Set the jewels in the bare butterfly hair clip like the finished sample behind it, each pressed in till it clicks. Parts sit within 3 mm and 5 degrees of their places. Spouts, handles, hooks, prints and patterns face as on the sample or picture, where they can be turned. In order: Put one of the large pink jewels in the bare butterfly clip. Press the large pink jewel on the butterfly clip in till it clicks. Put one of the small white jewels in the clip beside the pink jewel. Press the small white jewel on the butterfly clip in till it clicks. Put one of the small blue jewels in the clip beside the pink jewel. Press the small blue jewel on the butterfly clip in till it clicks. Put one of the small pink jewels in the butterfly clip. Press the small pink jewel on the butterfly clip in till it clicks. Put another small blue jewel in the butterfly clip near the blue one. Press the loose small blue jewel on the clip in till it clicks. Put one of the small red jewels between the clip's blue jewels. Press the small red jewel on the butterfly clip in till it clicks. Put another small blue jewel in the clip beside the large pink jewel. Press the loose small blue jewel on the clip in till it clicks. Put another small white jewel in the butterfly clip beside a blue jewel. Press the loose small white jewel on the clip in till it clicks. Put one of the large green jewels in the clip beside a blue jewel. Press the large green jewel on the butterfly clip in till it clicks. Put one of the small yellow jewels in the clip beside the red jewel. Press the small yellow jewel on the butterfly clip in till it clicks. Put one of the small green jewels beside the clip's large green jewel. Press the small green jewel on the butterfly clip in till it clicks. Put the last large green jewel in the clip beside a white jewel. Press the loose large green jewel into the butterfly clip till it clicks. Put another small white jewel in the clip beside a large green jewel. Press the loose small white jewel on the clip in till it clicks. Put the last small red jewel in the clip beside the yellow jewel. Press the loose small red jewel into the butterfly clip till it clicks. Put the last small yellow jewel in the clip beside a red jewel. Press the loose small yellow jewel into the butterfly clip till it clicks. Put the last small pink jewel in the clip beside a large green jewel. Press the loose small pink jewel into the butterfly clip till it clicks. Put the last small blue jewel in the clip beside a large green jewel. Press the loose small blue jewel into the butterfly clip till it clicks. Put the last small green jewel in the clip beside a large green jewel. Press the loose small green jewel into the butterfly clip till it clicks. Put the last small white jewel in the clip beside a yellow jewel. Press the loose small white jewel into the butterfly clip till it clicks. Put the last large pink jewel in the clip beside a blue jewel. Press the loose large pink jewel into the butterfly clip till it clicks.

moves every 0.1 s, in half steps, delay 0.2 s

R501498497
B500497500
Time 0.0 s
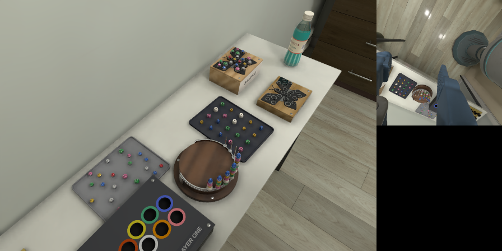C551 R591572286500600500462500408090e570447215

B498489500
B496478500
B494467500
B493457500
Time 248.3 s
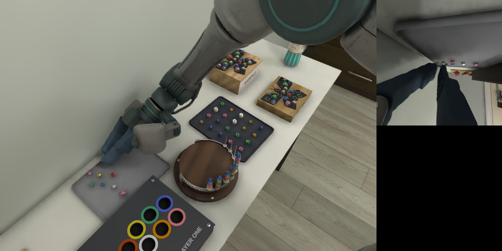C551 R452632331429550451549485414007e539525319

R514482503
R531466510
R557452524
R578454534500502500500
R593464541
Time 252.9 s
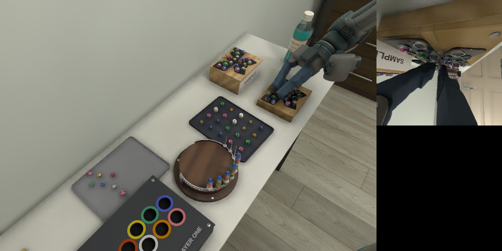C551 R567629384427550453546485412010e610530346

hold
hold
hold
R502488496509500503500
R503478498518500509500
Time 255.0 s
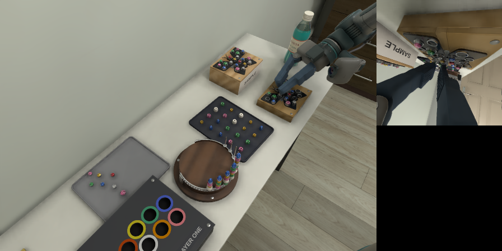C551 R568627387424551460546500411010e612527345

R473476482
R448486470499500498500
R428492457497498499500
R412496448496498498500
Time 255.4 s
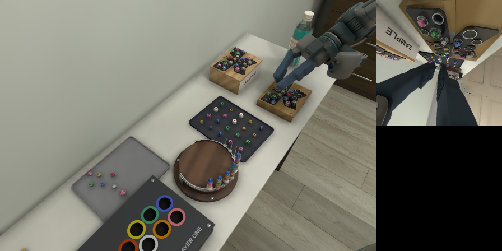C551 R565622385424551461546501411010e611521343

R411498446
R410496445497500499500
R408496446497498499500
R408496446496498498500
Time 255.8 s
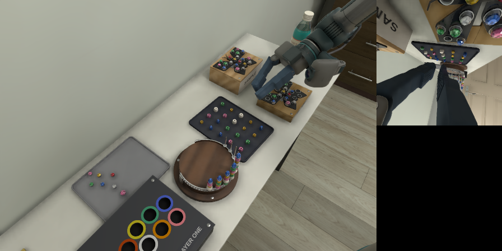C551 R548621376425552459547498412010e600515341

R408496446
R410496447497500499500
R410498447496500501500
R410498447494500499500
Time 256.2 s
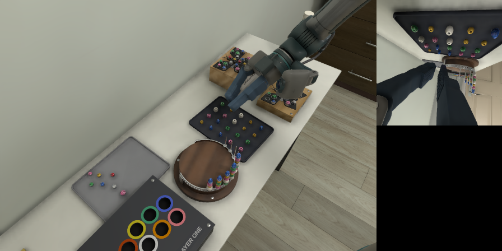C551 R529621365426552457547495412010e588510338

R410496445
R408496446497498499500
R408496446497498499500
R408498446
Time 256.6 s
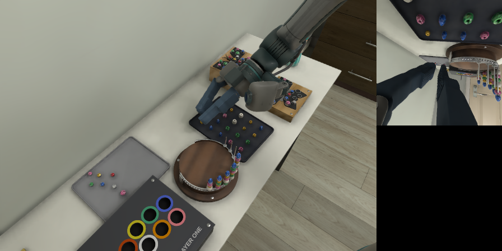C551 R508621353427551455548492412010e575509333

R410496445497500499500
R410496447496500498500
R410498447496498498500
R408506446
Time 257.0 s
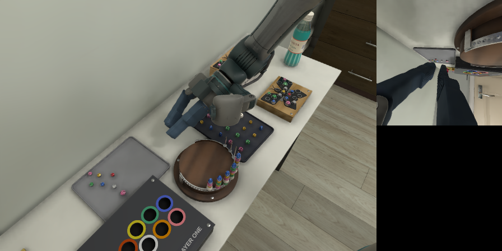C551 R491621343428551454548490413010e562508327

R411514446497500499500
R412520448497500499500
R417526452497500499500
R429526458497500499500
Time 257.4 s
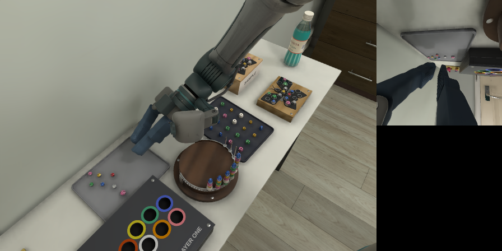C551 R469623331429551451549486414010e550511321

R446522466
R467514479
R482508488
R494502494
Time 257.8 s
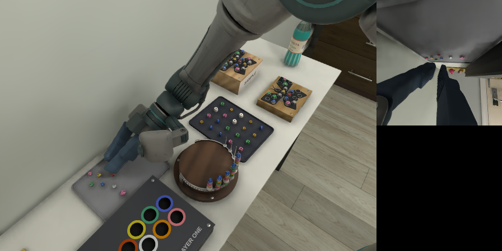C551 R455629323430551450549484414010e540517316

hold
hold
R499506498
R495516496
R495520496
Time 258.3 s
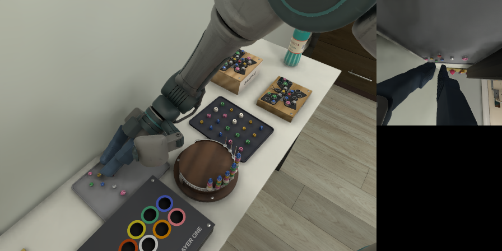C551 R454630322429551450549485414010e538519316

R498516497
R501510497
R501508497
R501504497
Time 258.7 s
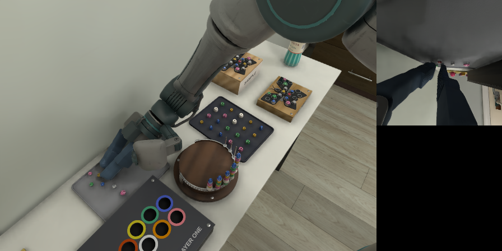C551 R453633322429551450549485414010e537522316

R501502497
R500500500
R498500501
R498500501500500500500
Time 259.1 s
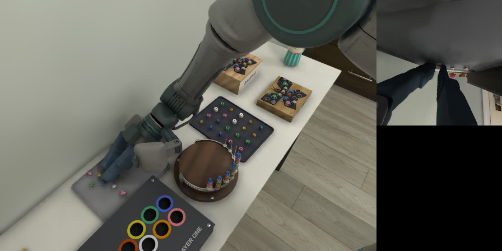C551 R453635322429551450549485414010e536523316

hold
hold
R500500500500500500503
hold
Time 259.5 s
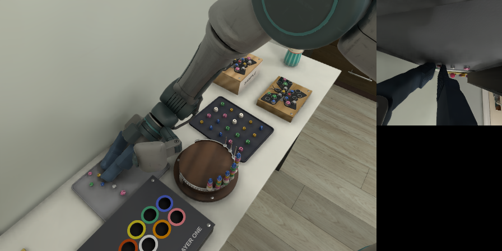C551 R453635322430550450549484414010e536524317

R499500498502500499496
hold
hold
hold
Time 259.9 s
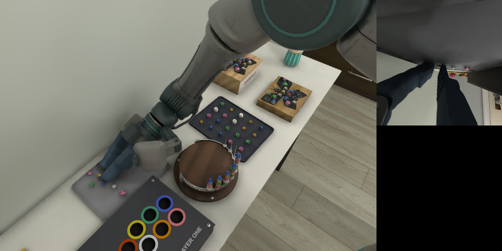C551 R453635322430550450550484415013e536524317

hold
hold
R502494499
R502488499500500500500
R504480499
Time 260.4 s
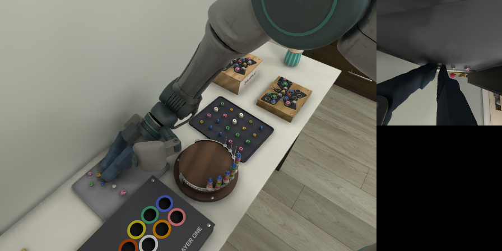C551 R452635322430551450549484415007e536524316

R504474499
R504480499
hold
hold
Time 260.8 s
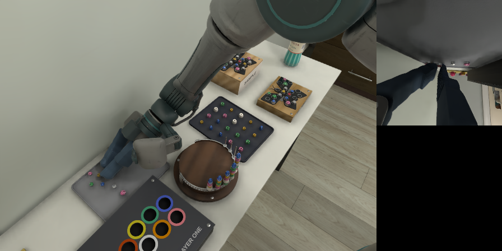C551 R453633322430551450549484415007e537521316

hold
R513482506
R529466514500502500500
R556452533500506500500
R575454544500508500500
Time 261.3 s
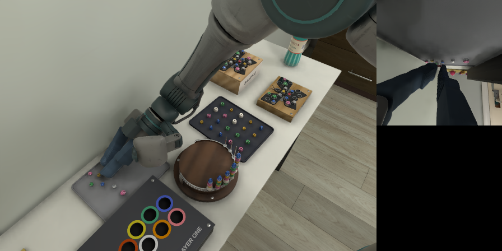C551 R454631323430551450549484415007e538520316

R592464554500510500500
R598478557500508500500
R599488559500508500500
R599494559500510500500
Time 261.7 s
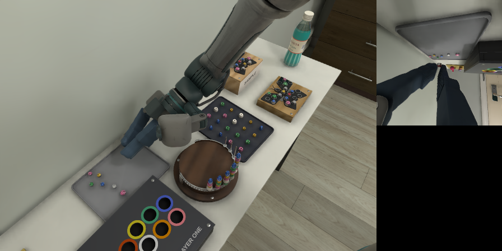C551 R468622332427551454544484412007e548510320

R598498557500510500500
R598498557500510500500
R598498557502508499500
R599498559502508499500
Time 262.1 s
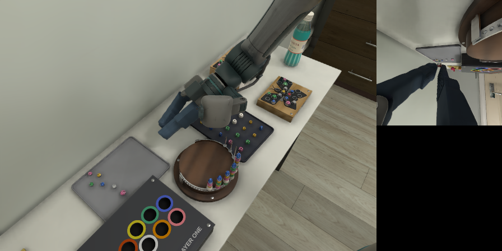C551 R489621344424550459538484409007e562507327

R599498559500510500500
R599498559500510500500
R599498559500510500500
R597498558502510499500
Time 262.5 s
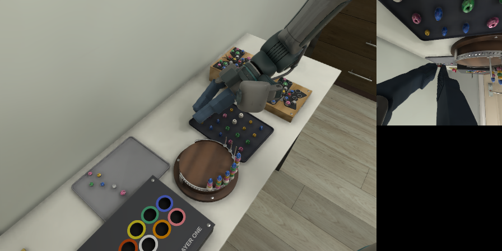C551 R509621357421550465532484407007e576507333

R598500557501510497500
R598498557501510497500
R599498559500510500500
R598496560500510500500
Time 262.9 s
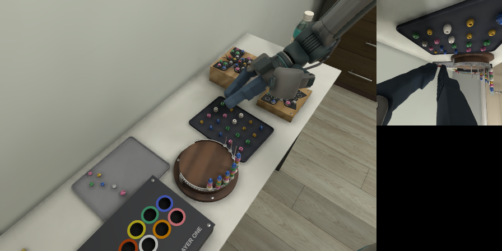C551 R530621369419551471525484404007e591509337

R597500558500508500500
R593502553500508500500
R582506546500508500500
R566510538502508499500
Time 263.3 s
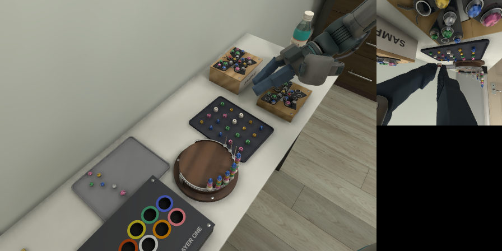C551 R548621381417551475519484403007e604513340

R544508526
R527504515502504499500
R512500507
R506498501
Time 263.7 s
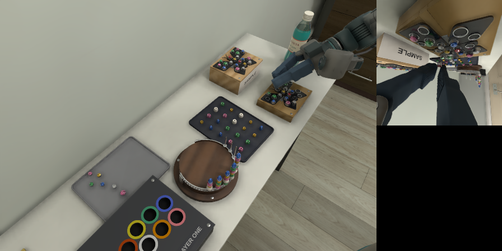C551 R564624391416551480514484402007e613518342

hold
hold
R501506497
R501514497
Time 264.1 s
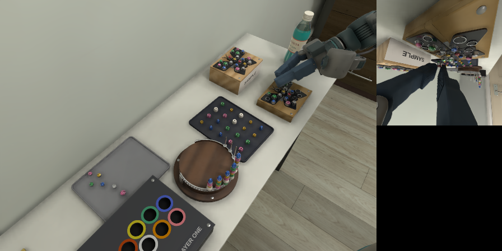C551 R566624392416551481513484402007e614519342

R501518497
R501514497
R501508497
R501504497
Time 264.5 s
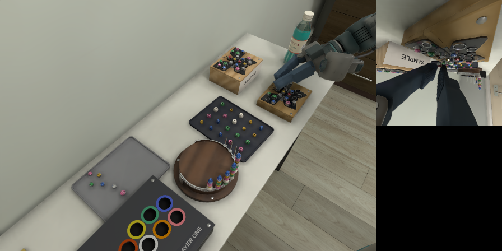C551 R566627392416551481513484402007e615521343

hold
hold
hold
R501496497500500500504
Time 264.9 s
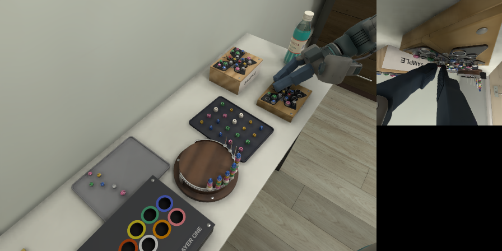C551 R566628392416551481513485402006e615522343

R501498497
hold
hold
hold
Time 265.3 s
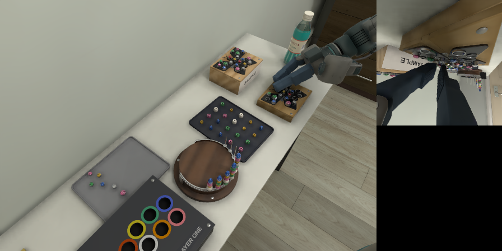C551 R566629392416551481513484402009e615522343

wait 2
R502488496509500503500
R505480497519502504500
R511480505524500503500
R514486514521498503500
R511496512513498501500
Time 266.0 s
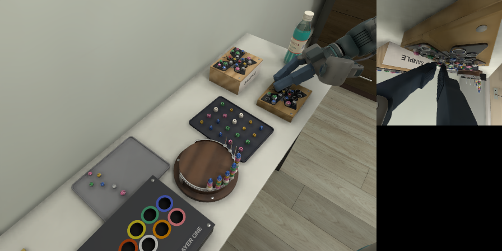C551 R566628391415551483513489401009e615519342

R505500504
R499506498
R498508497
R498512497
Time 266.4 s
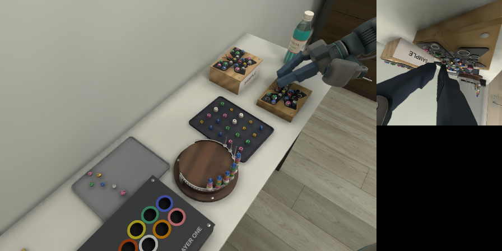C551 R568626394415551489513501401009e616518342

R498516497
R498516497
hold
hold
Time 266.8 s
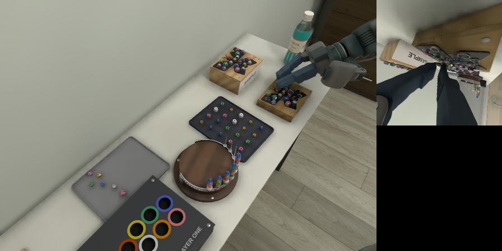C551 R568627394415551489513501401009e616520342

R501502497
R502488496
R502476496
R499468496
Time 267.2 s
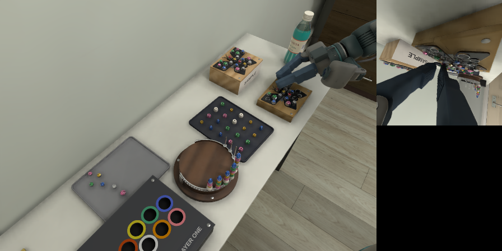C551 R568627394414551489513501401009e616520342

R488470489500500500500
R472476480
R447484468498500501500
R428492457497500499500
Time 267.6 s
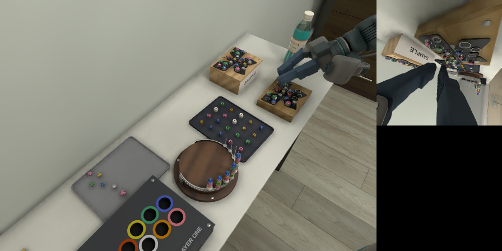C551 R567623393415551489513501401009e616515341

R415496449497500499500
R411496446497500499500
R410496445496500501500
R408496446496500501500
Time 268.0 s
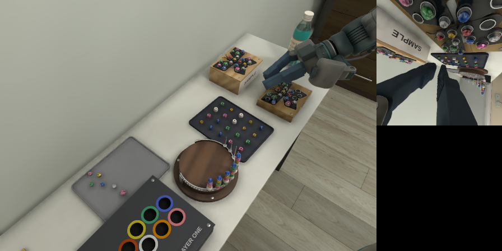C551 R553621385415551488513499401009e607509339

R410498445
R410496445497500499500
R410496445496500501500
R408498446
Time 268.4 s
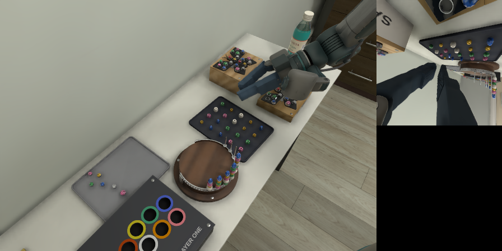C551 R534621374415551487513496401009e595505336

R408498446496500501500
R410496445
R410496445497500499500
R410496445498500501500
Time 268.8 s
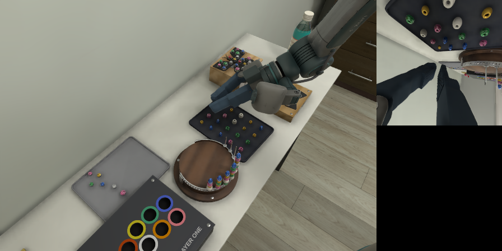C551 R515621363415551486512494401009e582503332

R408496446497500502500
R410496445496500501500
R410498445
R410496445497500499500
